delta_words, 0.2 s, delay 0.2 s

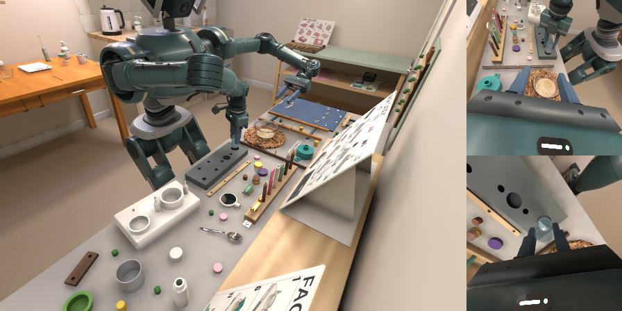R 30 529 850, -1 100 1, -42 -1 91, 33. L 238 409 1001, -66 48 -58, -65 3 76, 54. Base. Camera 605, 2 59 81, 100 -4 0

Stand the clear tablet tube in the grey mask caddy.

R down 6 near 1 tipaway 0 close 33 L right 0 B500500500
